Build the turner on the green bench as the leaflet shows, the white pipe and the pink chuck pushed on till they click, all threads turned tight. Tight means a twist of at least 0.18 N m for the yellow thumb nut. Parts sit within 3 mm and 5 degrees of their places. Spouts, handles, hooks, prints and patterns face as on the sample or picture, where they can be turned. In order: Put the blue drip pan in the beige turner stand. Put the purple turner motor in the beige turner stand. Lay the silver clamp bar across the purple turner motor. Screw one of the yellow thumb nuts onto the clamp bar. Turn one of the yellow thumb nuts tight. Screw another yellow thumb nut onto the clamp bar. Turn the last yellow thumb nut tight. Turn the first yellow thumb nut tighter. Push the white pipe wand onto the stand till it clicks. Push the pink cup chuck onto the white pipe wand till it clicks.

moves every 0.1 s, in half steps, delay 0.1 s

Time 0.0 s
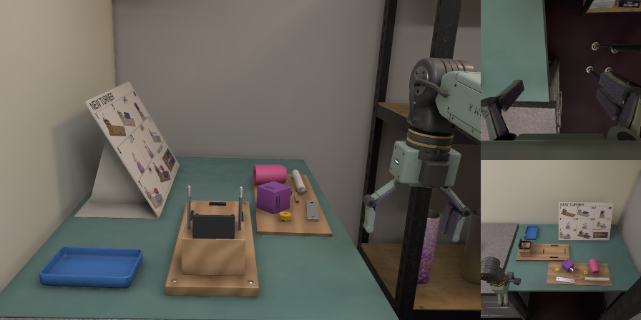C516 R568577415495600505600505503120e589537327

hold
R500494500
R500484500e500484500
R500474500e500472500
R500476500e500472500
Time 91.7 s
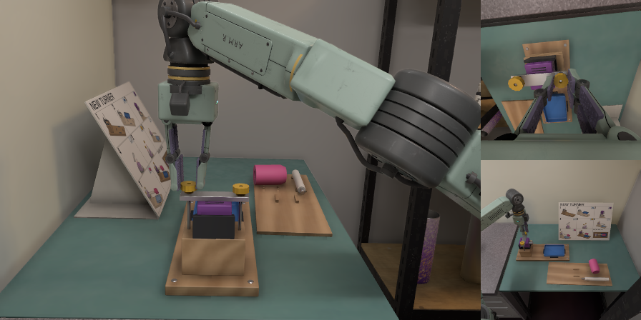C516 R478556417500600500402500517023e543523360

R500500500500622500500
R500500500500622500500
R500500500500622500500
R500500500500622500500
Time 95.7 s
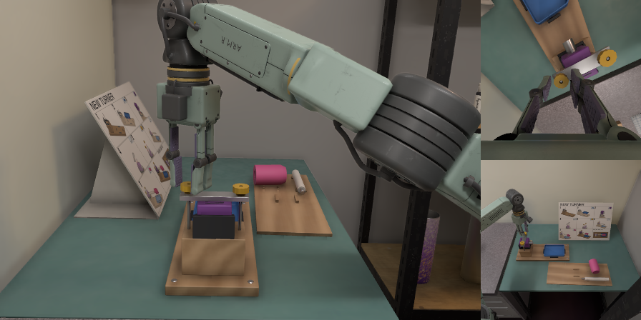C516 R478556417500600500593500464034e542524359

R500500500500378500500e503496500
R500500500500376500500e500502500
R500500500500380500500e499504499
R500500500500378500500e500500500
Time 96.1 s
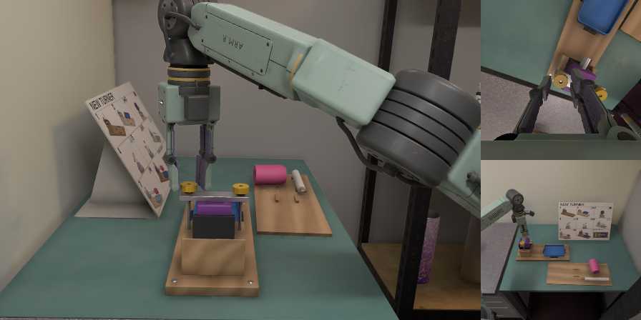C516 R478556417500600500586500551034e543523360

R500500500500380500500e500500500
R499500499500380500500e500500500
R500500500500380500500e500500500
R500500500500380500500e500502500
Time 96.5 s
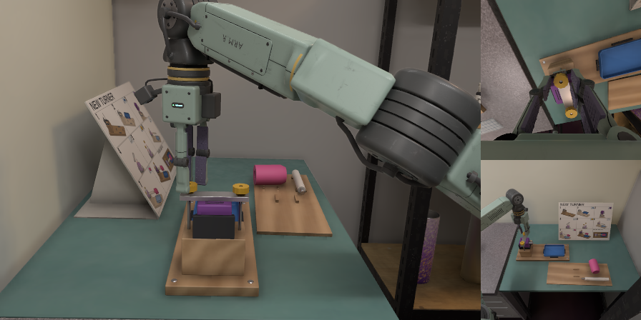C516 R478556417500600500525500597034e543522360

R500500500500380500500e500502500
R500500500500378500500e500500500
R500500500500378500500e500500500
R500500500500380500500e499502499
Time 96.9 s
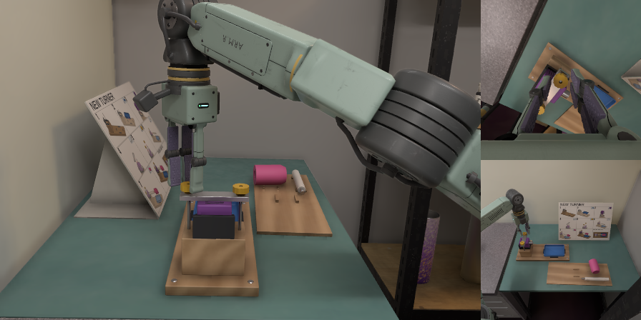C516 R478556417500600500432500574034e543523360

R500500500500378500500e499502499
R500500500501380499500e500500500
R500500500501378499500
R500500500500388500477
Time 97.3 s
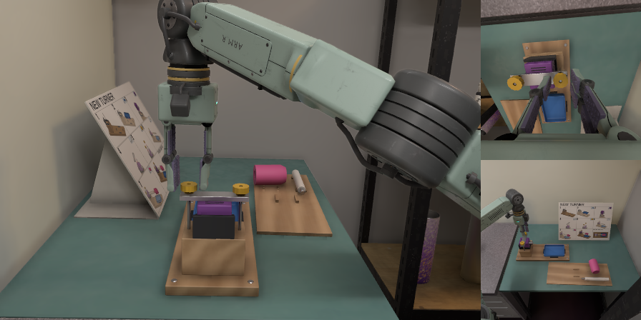C516 R478556417500600501400500494034e543523359

R500498500500426500500
R500500500500472500500
hold
hold
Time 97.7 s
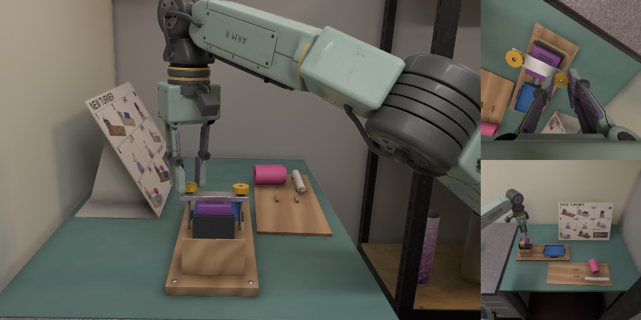C516 R478556417500600500412500452024e545519360

hold
hold
hold
hold
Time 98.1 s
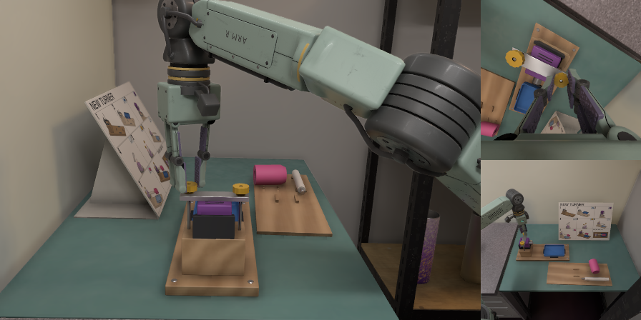C516 R478556417500600500412500452023e545519360

hold
R499502499500550500500e489518494
R499502499500600500500
R499502499500620500500
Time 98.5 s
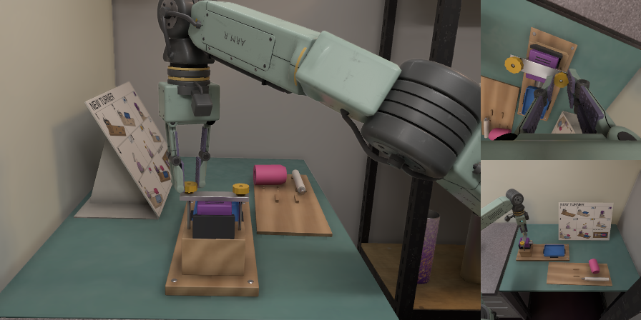C516 R478556417500600500407500464023e544520360

R499502499500624500500
R499502499501624501500
R499502499501624501500
R497502500501626501500
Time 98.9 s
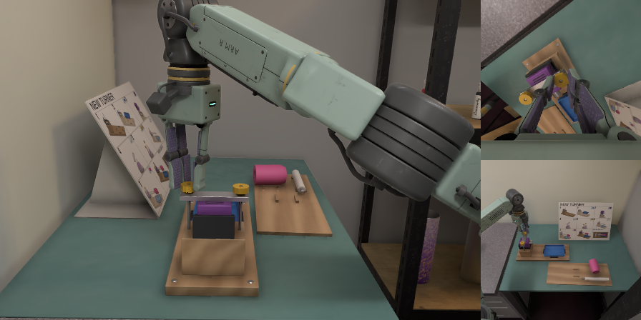C516 R478556417501600500418500558023e541526359

R497502500501626501500
R497502500501624501500
R497502500501622501500e497508500
R499502501501624501500
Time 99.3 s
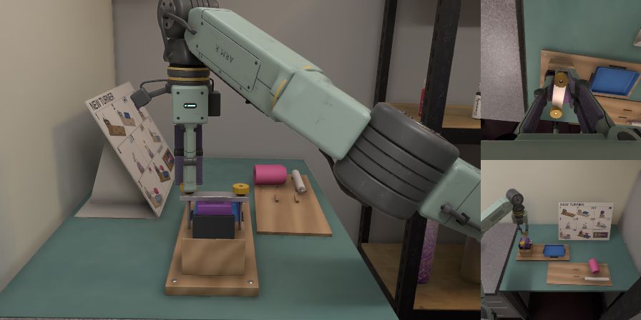C516 R478556417501600500494500600023e538531359

R499502501501624501500e497510497
R499502501501622501500e501500496
R499502501501622501500
R499502501501622501500e503498497
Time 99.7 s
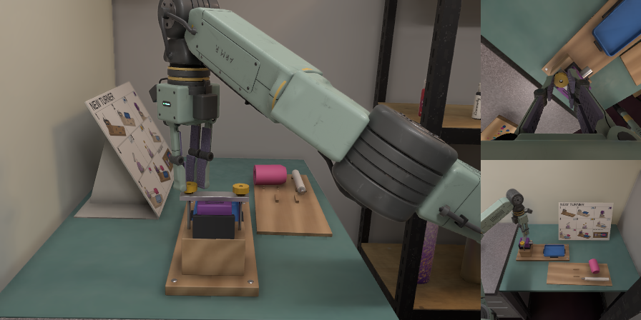C516 R478556416500600500575500566023e538532359

R499502501500622500500e503496500
R499502501500624500500
R500502500500622500500e501498499
R500502500500622500500
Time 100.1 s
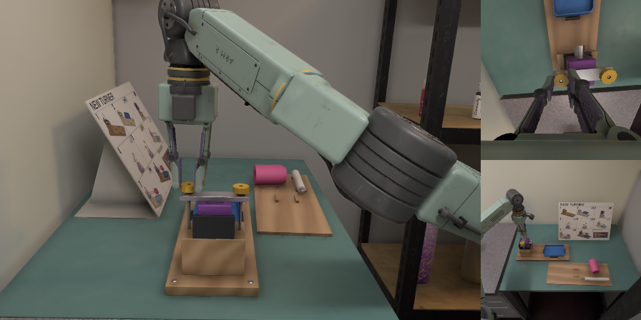C516 R478556417500600500598500482023e537532359

R500502500500620500500e497504500
R500502500500620500500e501498499
R500502500500620500500
R500502500500622500500e501498499
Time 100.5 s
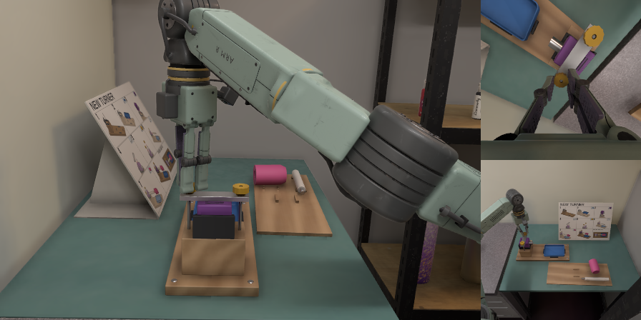C516 R478556417500600500549500413023e538532359

R500502500500622500500e503494500
R500502500500620500500
R500502500500614500500
R500502500500574500500
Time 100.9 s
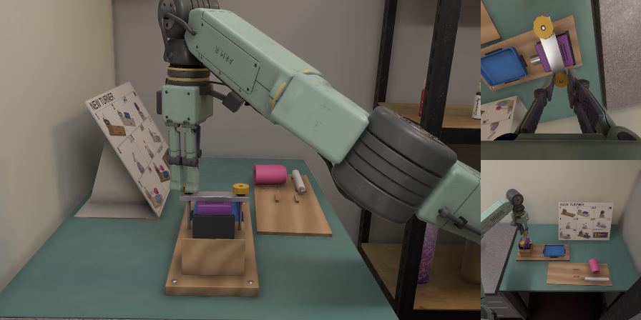C516 R478556417500600500464500407023e537532359

R499502499500528500500
hold
R499502499500500500500
R499502499500500500511
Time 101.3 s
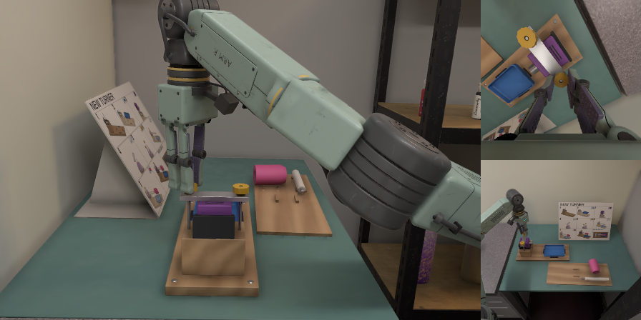C516 R478556417500600500444500417023e536534359

hold
hold
hold
R501500501500492500500
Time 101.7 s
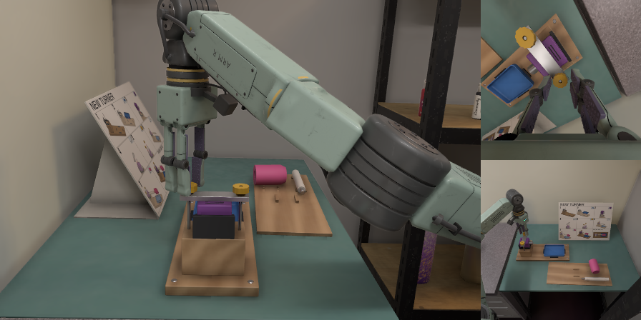C516 R478557416500600500444500417034e536534359

R501500501500450500500
R500500500500406500500
R500498500500384500500
R500498500500378500500
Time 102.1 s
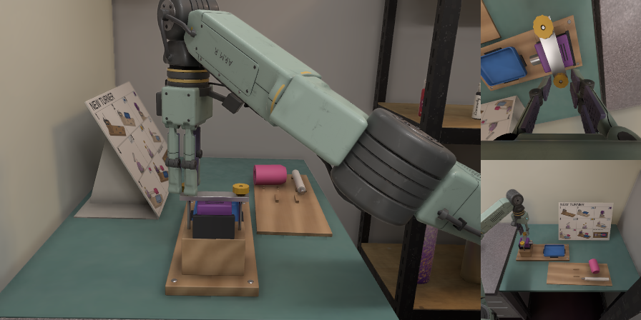C516 R478557417500600500486500401034e537533359

R500500500500376500500
R500500500500376500500
R501500499500380500500
R500500500500378500500e518468502
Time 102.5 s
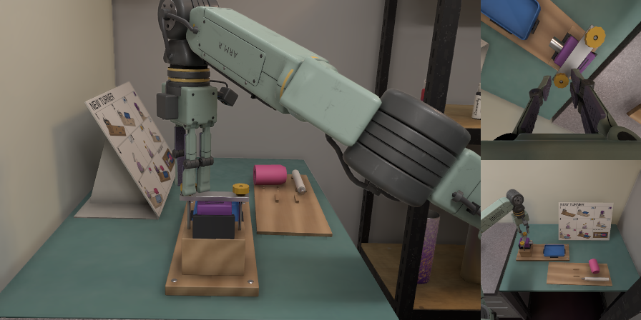C516 R478557417500600500569500427034e540528359

R500498500500378500500
R500498500500378500500e506492500
R499500499501378501500
R499502499501380501500e499504499
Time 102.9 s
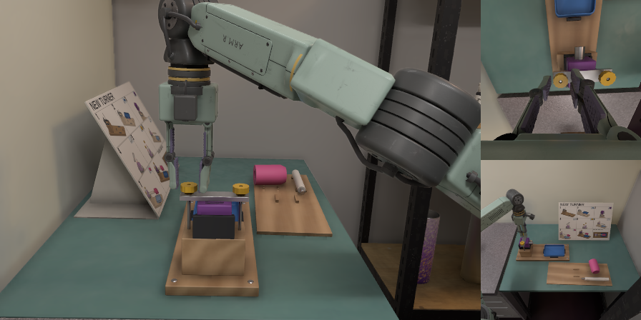C516 R478557417500600500600500508034e543523360

R500500500500378500500
R501500501501378499500e497504500
R500498500500376500500e499500499
R500500500500378500500e496506499
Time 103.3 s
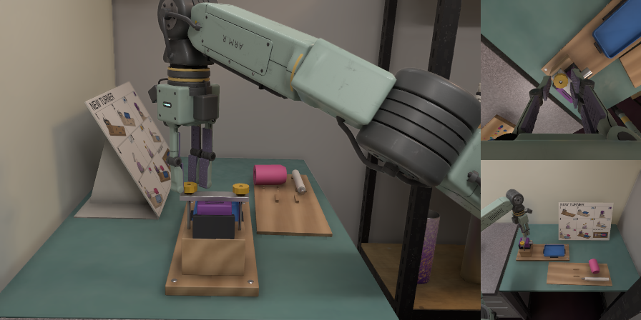C516 R478557417500600500556500583034e543522360

R500500500500380500500
R500502500500380500500e499504499
R500500500500380500500
R500500500501378499500e499504499
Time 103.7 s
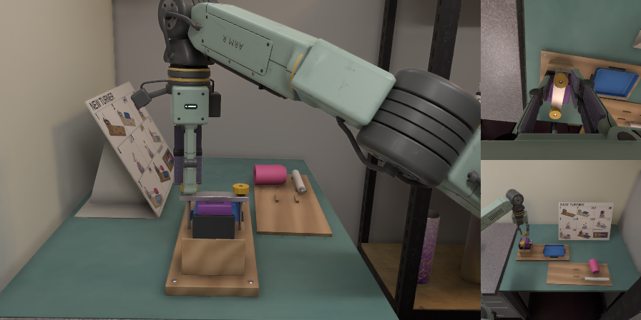C516 R478557417500600500470500595034e543522359

R500498500500380500500
R500500500500378500500e497504500
R500500500500376500500e500502500
R500502500501380499500e496506499
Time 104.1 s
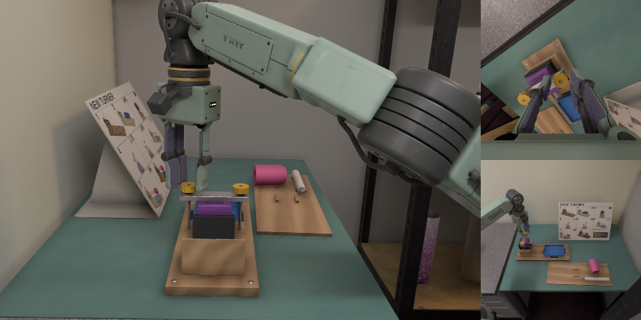C516 R478556417500600500412500547034e543522360

R500500500500376500500e501496501
R500500500500386500477
R500500500500430500500
R500498500500472500500
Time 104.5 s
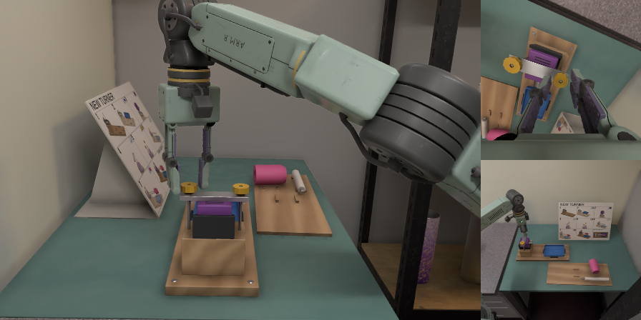C516 R478557417500600500410500457033e544521360

R500500500
R499500499500500500500
hold
hold
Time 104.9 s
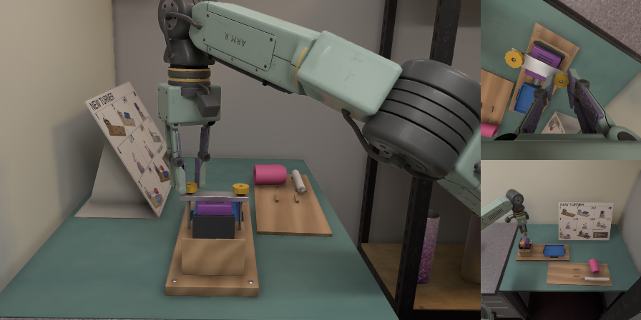C516 R478557417500600500412500452023e544520360

hold
hold
hold
R499500499500550500500
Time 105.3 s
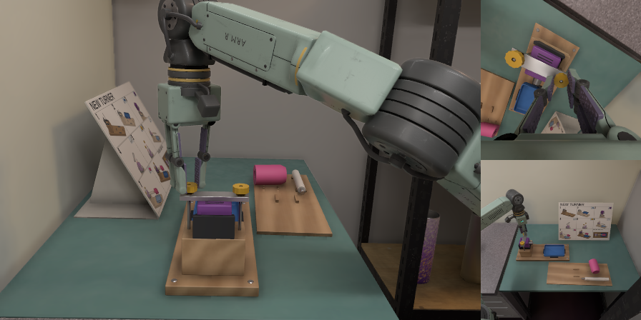C516 R478557417500600500412500452023e544520360

R499500499500600500500
R499500499500620500500
R499500499500624500500
R497500500500622500500
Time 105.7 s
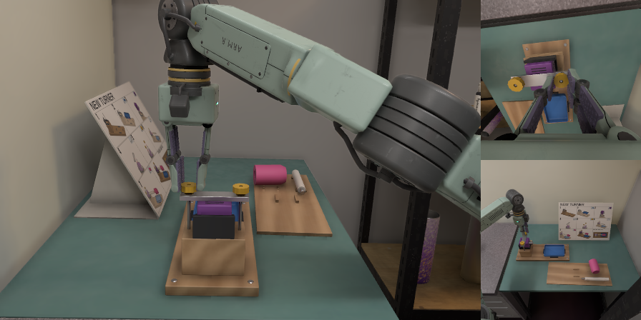C516 R478557417500600500402500518023e542524359

R497500500500622500500
R497500500500624500500e483532500
R497500500500622500500
R499500501500622500500e493514501
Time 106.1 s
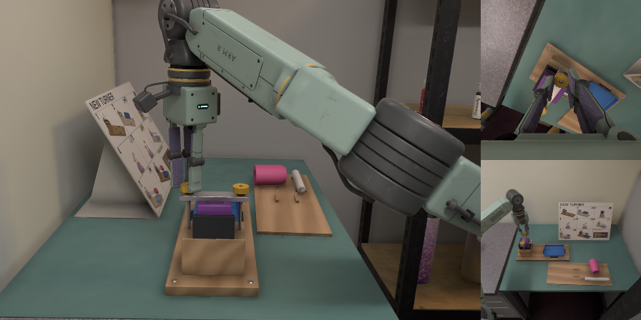C516 R478557417500600500452500588023e539530359

R499500501501624501500e500500500
R499500501500626500500
R499500501500626500500e500500500
R499500501501620501500
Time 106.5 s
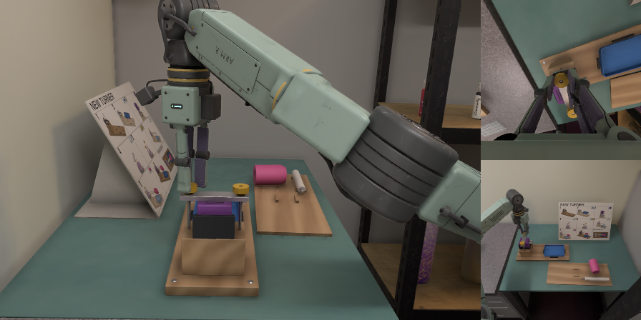C516 R478557416500600500540500592023e538532359

R499500501501622501500e496510499
R499500501500622500500e503496500
R500500500500622500500
R500500500500622500500e501500499
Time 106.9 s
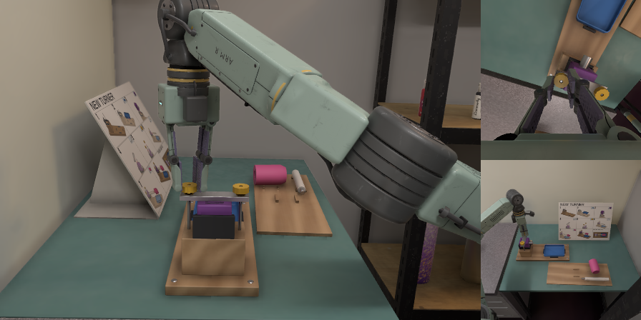C516 R478557417500600500596500526023e537532359

R500500500500620500500e504496499
R500500500500620500500
R500500500500622500500e504494499
R500502500500624500500
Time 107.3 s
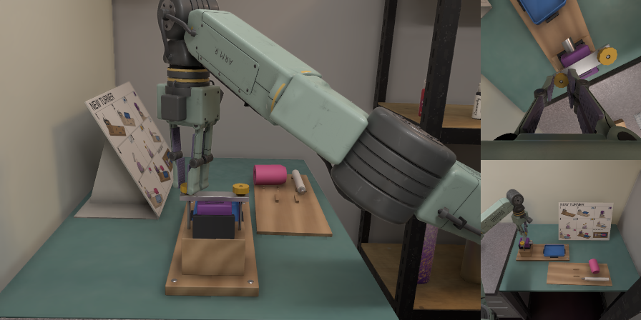C516 R478557417500600500581500441023e537532359

R500502500500620500500
R500502500500622500500e503498497
R500502500500622500500
R500502500500622500500
